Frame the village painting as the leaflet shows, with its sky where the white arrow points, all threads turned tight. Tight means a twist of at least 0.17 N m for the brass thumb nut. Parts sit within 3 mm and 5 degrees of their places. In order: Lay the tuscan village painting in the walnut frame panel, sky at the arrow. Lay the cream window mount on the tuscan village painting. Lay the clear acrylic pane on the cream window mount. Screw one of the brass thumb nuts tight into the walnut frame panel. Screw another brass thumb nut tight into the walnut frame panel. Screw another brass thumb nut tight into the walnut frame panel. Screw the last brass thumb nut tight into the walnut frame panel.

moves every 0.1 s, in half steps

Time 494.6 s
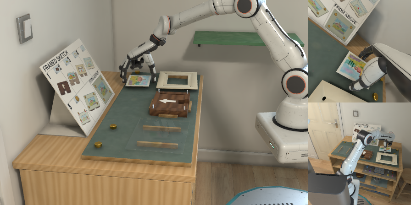C522 R482645687499600500400499507120t522496677i533637678m509638678r486557594l470556585e595548632

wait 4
R502496498
hold
R502496498
hold
hold
Rt500504500i500495500m500494500
Rt500509500i500490500m500489500
Rt500510500i500489500m500488500
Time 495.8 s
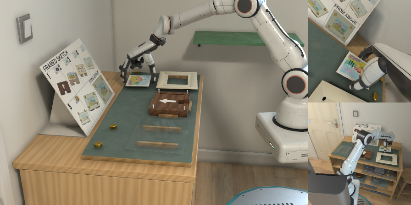C522 R482644687499600500400499507115t522498677i533634678m509635678r486557594l470556585e595548632

Rt500508500i500496500m500495500
Rt500501500i500501500m501500500
Rt500505501i500500501m500499500r500500497l500500498
Rt500508501i500497501m500496500r500500496l501500496
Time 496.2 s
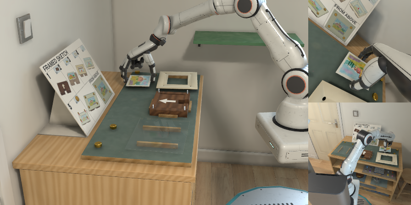C522 R482644687499600500400499507107t522502677i534631679m509630678r486557592l470556584e595548632

Rt500509501r500500496
Ri500496500m500495500r500500496l501501496
Rr500500496l501501496
Rr500501496
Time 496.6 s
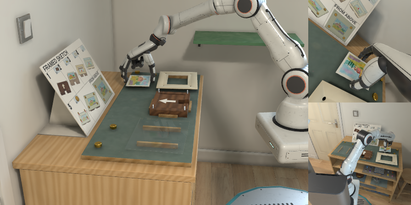C522 R482644687499600500400499507106t522502677i534630678m509630678r486557587l470557578e595548632

Ri500496500r500501496l500501497
Rr500501496l500501497
R502488498
R504470496r500501496l500501497
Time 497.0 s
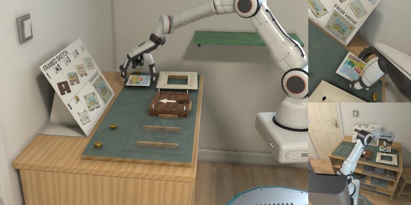C522 R482643687499600500400499507106t522502677i534629678m509629678r486558583l470558575e596548632

R507448490500504500500
R509434482500512500500
R513446475500524500500r499502499l500501499
R516472469500534500500
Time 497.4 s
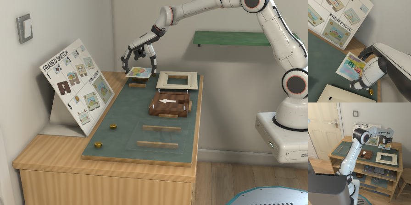C522 R484632683499600499402499520106t522502677i534629678m509629678r486559580l469559573e600543627

R518492465500542500500
R518500469500542498500r500502499
R516498469502540498500
R516498467502540498500
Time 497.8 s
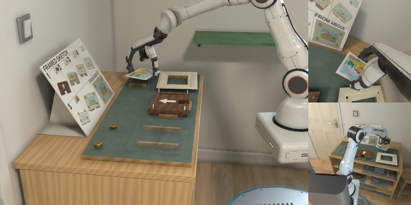C522 R488632676499600499414499550106t522502677i534629678m509629678r486561580l469560573e606537618

R516498467502538498500
R518500469500540498500
R518500469500542498500
R518498467500544498500
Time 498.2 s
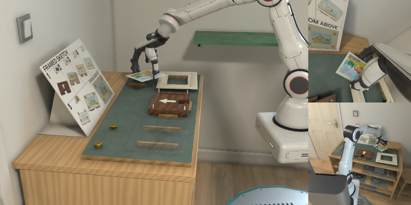C522 R491632670498600499433500574106t522502677i534629678m509629678r486561579l469560573e608534612

R520500459500552498500
R522498457502558498500
R524500455502562496500
R524500455500564496500
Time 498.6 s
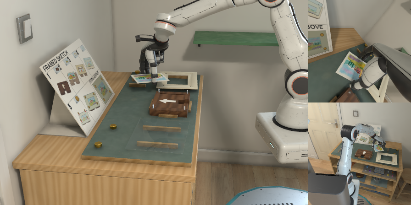C522 R496632661497600500472500596106t522502677i534629678m509629678r486561579l469560573e607534607

R524502455500562496500
R525500453498564498500
R525502453498562498500
R527500453496562498500
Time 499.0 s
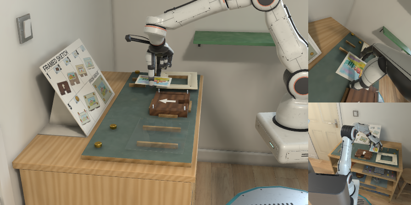C522 R500632652496600500514500599106t522502677i534629678m509629678r486561579l469560573e601537603

R527502453496562498500
R526502455494564500500t501509500i499496500
R526502455494562500500
R527502453494562500500
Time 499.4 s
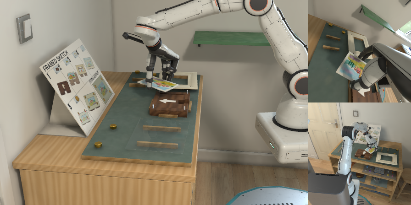C522 R506632641494600500563504578106t522502677i533630678m509629678r486561579l469560573e594541602

R527502453494564500500
R526502455494564502500
R526502455494562502500
R527502453494562502500
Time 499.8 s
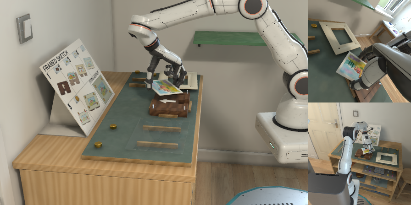C522 R511632632491600500589507545106t522502677i533630678m509629678r486561579l469560573e590544602

R527500453494564502500
R526500455494562502500
R524500459494558502500
R522504463494548502500
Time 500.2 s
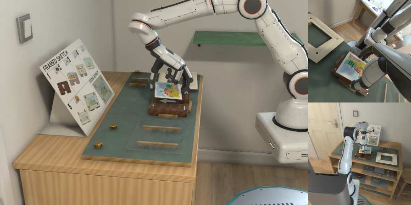C522 R516632622490599503599510496106t522502677i533630678m509629678r486561579l469560573e590544604

R518514471494530502500
R513520481496514500500
R507512490
hold
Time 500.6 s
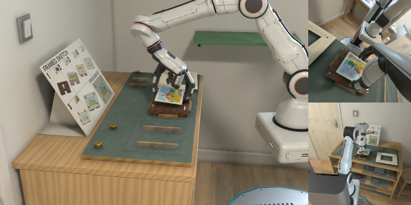C522 R518635619490599503598510486106t522502677i533630678m509629678r486561579l469560573e591543604

hold
hold
R502510504498500502500
R502522506496498502500
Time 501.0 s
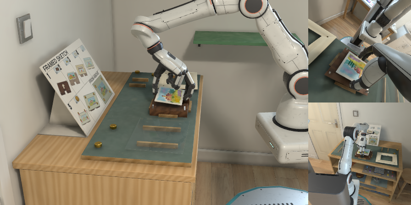C522 R518636619489599502598511486106t522502677i533630678m509629678r486561579l469560573e591543604

R504522506
R504518502
R504512500500500502500t499509501i500496501
R504508498
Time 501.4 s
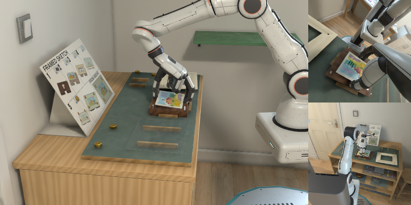C522 R519641619489599500598511486106t522502677i533630678m509629678r486561579l469560573e590544605

R504502498
R506500496
R506500496
R506500496
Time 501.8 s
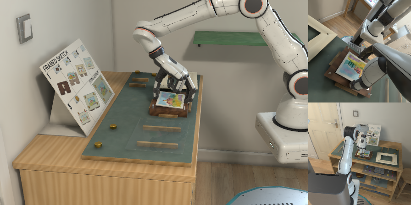C522 R519641619489599500598511487106t522502677i533629679m509629678r486561579l469560573e591543604

hold
R504500498
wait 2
Rt500505501i500499500m500498500
Rt500501500i500501500m500501500
Rt500499500
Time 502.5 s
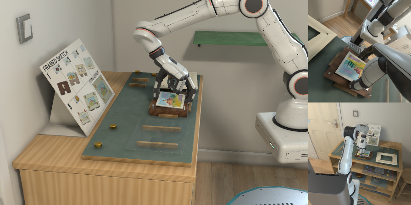C522 R520641619489599500598511487107t522501677i533629679m509629678r486561579l469560573e591543604

Rt500499500i500502500m500502500
Rt500498500i500503500m500503500
Rt500498500i500504500m500504500
Rt499495500i500507500m500511500r500497504l501498503
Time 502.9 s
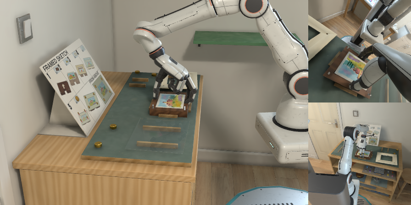C522 R520642619489599500598511487113t522498677i534633679m510632678r486561580l469559573e591543604

Rm499511500r500496505l500498504
Ri500504500m499510500r500497509l501497508
Rr500499506l500499505
hold
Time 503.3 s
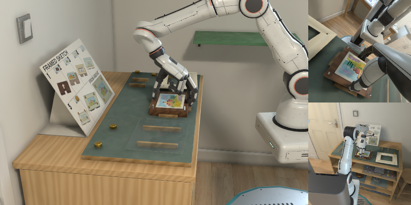C522 R520642619489599500598511487125t521494677i534638679m509644678r486557589l469557580e591543604

Ri500501499m499500499r500500503l500500502
Rm500498500r500500503l501500502
Rm500496500r500500503l501500502
R502492500500500498500m500496500r500500503l501500502
R502480500500500496500m500496500
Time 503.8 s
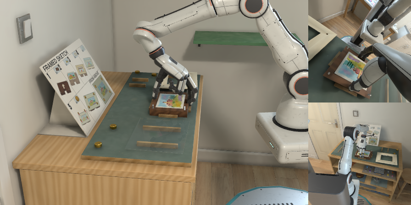C522 R520641619489599500599511487124t521494677i534639678m509641678r486557592l470556582e591543604

R500468502498500492500m500497500l500499502
R498458504499500488500
R498458504501500488500m500500501
R500464502501500490500m500501500
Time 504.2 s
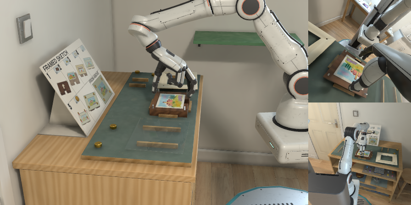C522 R520633619496600500599504487123t521494677i534639678m509638678r486557593l469555584e588545605

R500478500
Rl501500500
R502498500500500498500
hold
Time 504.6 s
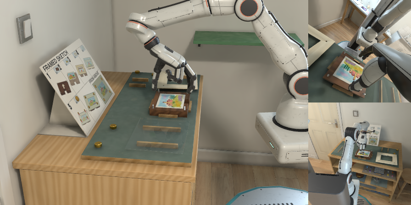C522 R520630619499600499599501487124t521494677i534639678m509639678r486557593l470555584e587546605

hold
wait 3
R502500502
hold
hold
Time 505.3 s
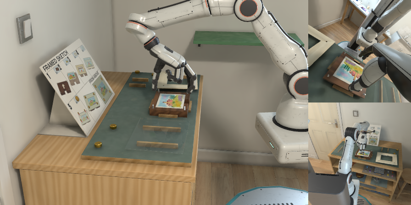C522 R520630619499600499599501487124t521494677i534639678m509639678r486557593l470555584e587546605

hold
Rt500498500i500503500m500501500
Rt500487497i499515494m500509497r499500508l500500502
Rt498472489i498526486m499517491r497515540l500500523
Rt500463481i497541473m498537478r495563563l495530558
Rt499467478i497527480m497536476r496617544l488590554
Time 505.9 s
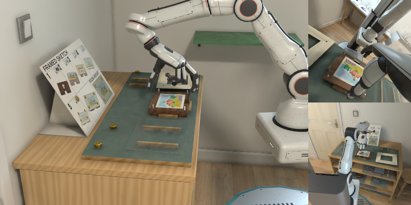C522 R520630619499600499599501487136t520468668i532666664m508658668r483572635l470556612e587546605

Rt500480482i498513488m498525482r498606513l484620508
Rt501492491i499506493m499511490r502563488l486592476
Rt501497495r502520491l497541470
Rm500502498r501511493l501511488
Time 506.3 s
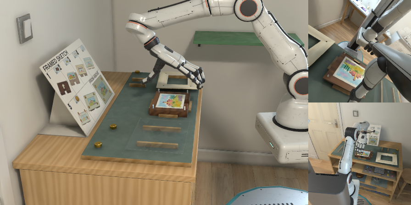C522 R520630619499600499599501487136t521448651i530682650m506684650r482677648l453674623e587546605

R502500504500494500500t500505503i500493508m500494507r500499504l506495506
R503498512500484500500t500510509i500487513m500488513r499490511l504491510
R507498520500472500500t500512511i500487512m500488512l504489513
R508498528500460500500t500511509i500487511m500487511r500488511l502489511
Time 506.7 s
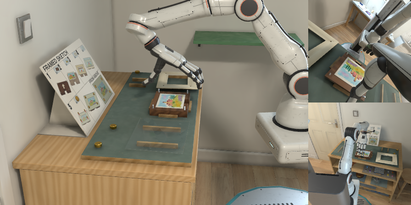C522 R520630621499600499600501495136t521454655i530675658m506677658r482676654l458671627e588545604

R508498536502450500500t500511507i500487510m500487510r500488510
R510498541502442500500t500511507i500489509m500488510r500489508l501490508
R512498543502438500500i500495504m500495504r500494504
R512498545502438500500i500497502m500497502r500497502
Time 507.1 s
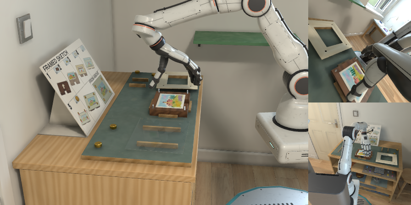C522 R522630630499600499591501540136t522469666i530661670m506661671r482661665l460657638e594541602

R512496545502440500500t500502501r500499501
R512496545502438500500t500503502
R512498545504438500500t500499500i500498501m500498501
R512498545504438500500t500505500i500494502m500496501
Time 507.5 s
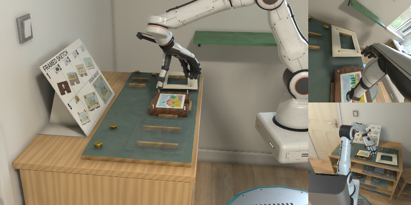C522 R524631640500600499563501577136t521472669i530659671m506660672r482660666l460657639e605535601

R512496545502438500500t500499499i500501500m499500500
R512496545502438500500t500501501m500501500
R512498545504438502500i500503499
R512498545504438502500m500501500
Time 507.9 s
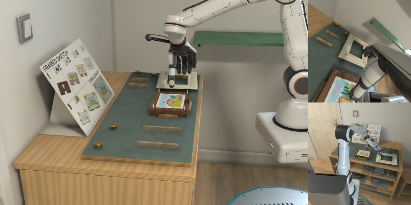C522 R526630649501600499527501596136t521473668i530659671m506659672r482660666l460657639e619529601

R512496545502438502500
R512496543502440502500
R514498545504440504500
R514498545502438504500
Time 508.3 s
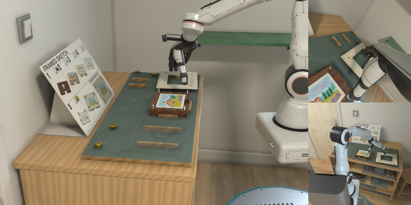C522 R528631660500600500473500596136t521473669i530659671m506660672r482660666l460657639e633527600

R512498541502446502500
R510496537502452502500
R508496532502458504500
R508496530502464504500
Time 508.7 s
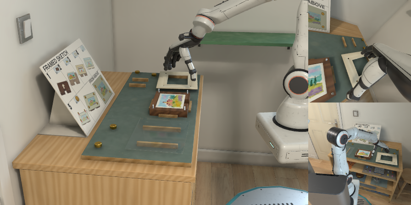C522 R530631667500600500438500579136t521473669i530659671m506660672r482660666l460657639e638526599

R507498526502470504500
R505498522500472502500
R507498522500474502500
R507498524500474502500
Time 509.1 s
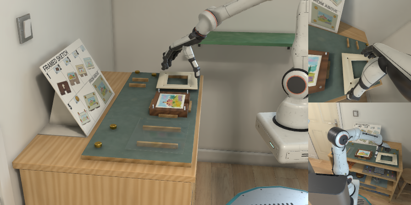C522 R531630672499600501423499564136t521473669i530659671m506660672r482660666l460657639e638526600

R507498522500472502500
R505498522500472502500
R505498522500472502500
R507500522500472502500
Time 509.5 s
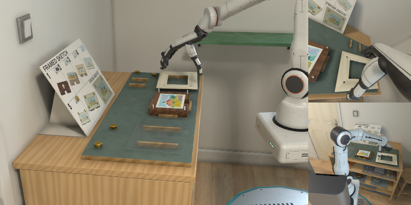C522 R532630677498600501411498546136t521473669i530659671m506660672r482660666l460657639e635527603

R509502526500466500500
R506498530500460500500
R506504530500460502500
R508524530500464502500
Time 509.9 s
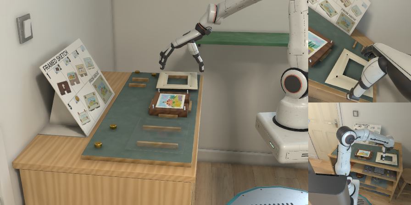C522 R533630684497600501401497516136t521473669i530659671m506660672r482660666l460657639e631528610

R508544528500470500500
R505550518500482500500
R502540508
R502522502
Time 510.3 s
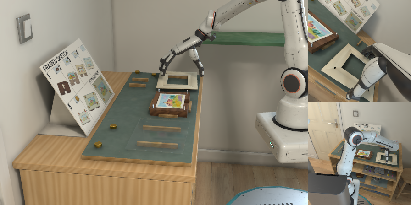C522 R534640688497600501400497501136t521473669i530659671m506660672r482660666l460657639e625531619

R502506500500502500500
hold
hold
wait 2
R500498498
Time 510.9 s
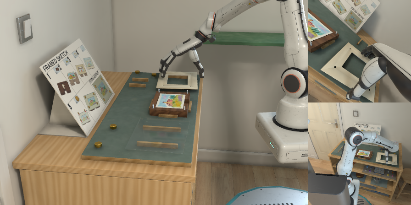C522 R534641688497600501400497502136t521473669i530659671m506660672r482660666l460657639e625531619

R500498496
hold
hold
Ri501498501m500498502r500498502l498497503
Ri504512494m500509498r497512495l497496504
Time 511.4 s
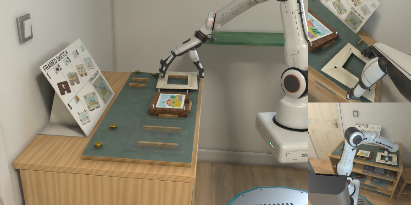C522 R534641688497600501400497502136t521473669i530659671m506660672r482660666l460657639e625531619

Rm501513496l496496504
Ri503512494m501513496r497513494l498495503
Ri501512493m500513495r499508496l500494504
Ri501510494m500510496r499506498
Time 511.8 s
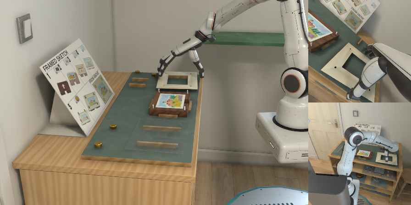C522 R534641688497600501400497502136t521473669i534671665m506672669r479673661l456651644e625531619

Ri501509495m500509497r500505498l501496503
Ri500505497m500506498r500504499l502494503
Ri500504498m500505499r500504498l502494503
Ri500504497m500505499r500504498
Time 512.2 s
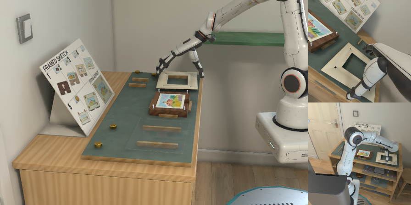C522 R534641688497600501400497502136t521473669i534683658m506684665r479681659l459643648e625531619

Rm500504499r499504498l501496502
Rm500505499r500504498l501496502
Ri500501499m500505498r500503498l501496502
Rr500503499l501496502
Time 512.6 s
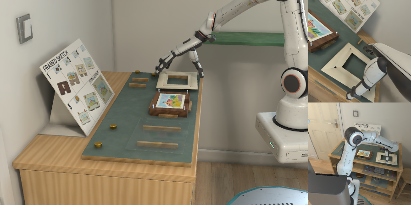C522 R534641688497600501400497502136t521473669i535686656m506691663r478686656l460638650e625531619

R500508500m500504498l501496502
R500518500m500504499
R502524498m500503499
R500522498500500500500m500503499
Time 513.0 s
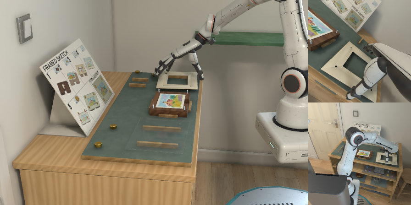C522 R534644688497600501400497502136t521473669i535686655m506696661r478688655l461634652e624531621

R500520500m500504498
R500520500
R502510500500500500500m500504498
R502502498m500504498
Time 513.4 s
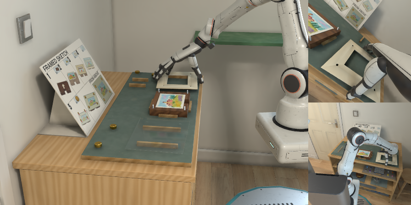C522 R534648688497600500400497502136t521473669i535686655m506700659r478688655l461634652e623532622

Rm500504498
Rm500504498
Rm500489508
Rm499489508
Rm499489508
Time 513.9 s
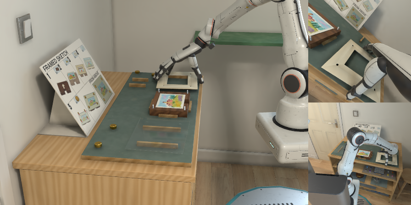C522 R534648688497600500400497502136t521473669i535686655m506699661r478688655l461634652e623532622

Rm499489507
Rm500489507
Rm500488507
Rm500488506
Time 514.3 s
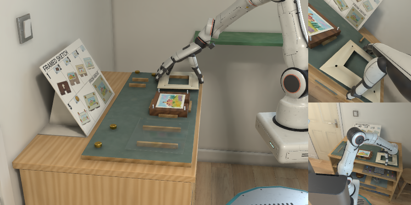C522 R534648688497600500400497502136t521473669i535686655m505686670r478688655l461634652e623532622

Rm500488506
Rm500488505
Rm500488505
Rm500488505
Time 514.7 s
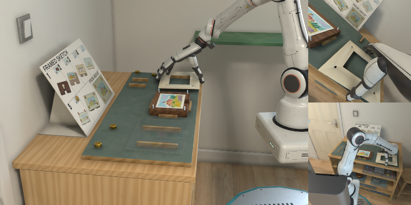C522 R534648688497600500400497501136t522470668i535686655m505680673r478688655l461634652e623532622

Rm501488505
Rm501488505
hold
R500496500
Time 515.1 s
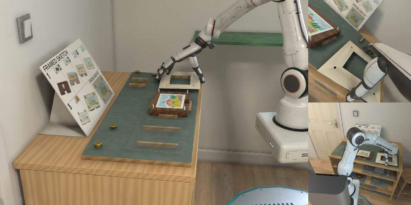C522 R534648688496600500400496501136t522468667i535686655m505678673r478688655l461634652e623532622

R500492500
R500488498
R500482498
R500478498
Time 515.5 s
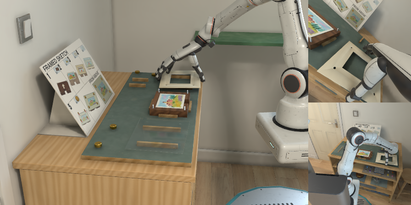C522 R534646688497600500400497502136t522467666i535686655m505676674r478688655l461634652e624532621

R502478500
R502486500
hold
hold
